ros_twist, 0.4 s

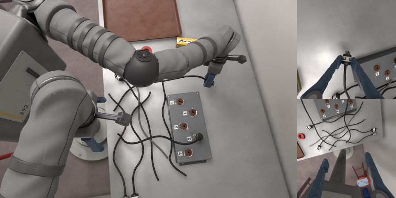R 340 0 353, 0 0 -100, 41 -91 0, 124. L 628 378 80, 13 -17 -98, 12 -98 19, 30. Camera 501 -21 910, -10 25 -96, 92 39 0

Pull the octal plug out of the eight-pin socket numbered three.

right_twist: {linear: {x: 0.000, y: 0.000, z: 0.000}, angular: {x: 0.00, y: 0.00, z: 0.00}}
right_gripper: {position: 0.124}
left_twist: {linear: {x: 0.021, y: 0.037, z: -0.072}, angular: {x: 0.21, y: -0.55, z: -0.34}}
left_gripper: {position: 0.018}
